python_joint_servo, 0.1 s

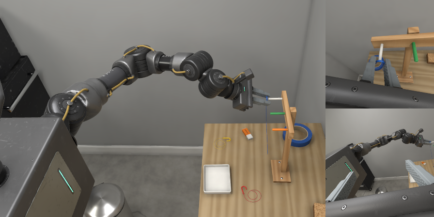R joints 70 38 -35 110 -56 45 -89, 429 -81 562, -35 93 -12, 93 33 -16, 110. L joints 53 70 -48 105 -46 -44 -98, 636 528 321, 82 22 -53, -1 -92 -39, 19. Torso joints 882. Camera 524 -303 1082, -21 71 -68, 98 14 -16
right.servo_j([1.230, 0.659, -0.604, 1.928, -0.975, 0.779, -1.548])
right.gripper.move(0.110)
left.servo_j([0.928, 1.227, -0.833, 1.838, -0.807, -0.767, -1.706])
left.gripper.move(0.019)
torso.move(0.882)

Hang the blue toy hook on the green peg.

right.servo_j([1.230, 0.660, -0.606, 1.923, -0.976, 0.782, -1.552])
left.servo_j([0.919, 1.247, -0.831, 1.942, -0.870, -0.817, -1.605])
left.gripper.move(0.000)
